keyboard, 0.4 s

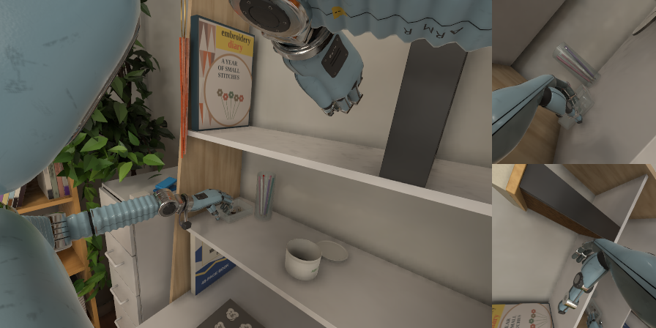R 109 -45 427, -31 -6 95, 85 42 30, 108, tips 16 23 126, 25 155 127, 7 155 127, -11 156 122, -28 156 103. L -67 450 798, 20 91 36, -74 38 -55, 22, tips 16 -70 128, 25 -108 127, 6 -109 127, -11 -109 123, -27 -112 106. Camera 478, 2 29 96, 100 -6 0

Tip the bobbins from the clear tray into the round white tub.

L> d1 f1 x5 thumb 1 -7 -2 index 0 7 -1 middle 0 7 -2
